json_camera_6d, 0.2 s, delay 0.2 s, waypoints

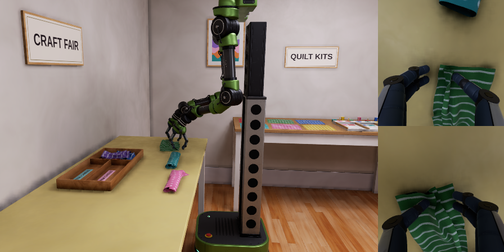R -105 91 2237, 1 98 18, 99 2 -13, 44, tips 0 -31 145, 12 30 147, -12 30 147. L -68 133 2019, -6 98 18, -100 -5 -5, 44, tips 0 31 145, 12 -30 147, -12 -30 146. Base. Camera 1326, 1 -98 -18
{"right": {"position": [-0.105, 0.091, 2.237], "rotation": [0.133, -0.182, 0.974, 0.991, 0.018, -0.132], "gripper": 0.044, "thumb": [0.000, -0.031, 0.145], "index": [0.012, 0.030, 0.147], "middle": [-0.012, 0.030, 0.147]}, "left": {"position": [-0.068, 0.133, 2.019], "rotation": [0.041, 0.185, -0.982, -0.998, -0.047, -0.050], "gripper": 0.044, "thumb": [0.000, 0.031, 0.145], "index": [0.012, -0.030, 0.147], "middle": [-0.012, -0.030, 0.146]}, "base": [0.000, 0.000, 0.000]}

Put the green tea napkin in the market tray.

{"right": {"position": [-0.091, 0.079, 2.235], "rotation": [0.134, -0.179, 0.975, 0.991, 0.023, -0.132], "gripper": 0.045, "thumb": [0.000, -0.031, 0.145], "index": [0.012, 0.031, 0.147], "middle": [-0.012, 0.030, 0.147]}, "left": {"position": [-0.056, 0.121, 2.017], "rotation": [0.041, 0.184, -0.982, -0.998, -0.037, -0.048], "gripper": 0.045, "thumb": [0.000, 0.031, 0.145], "index": [0.012, -0.031, 0.147], "middle": [-0.012, -0.030, 0.146]}, "base": [0.000, 0.001, 0.000]}
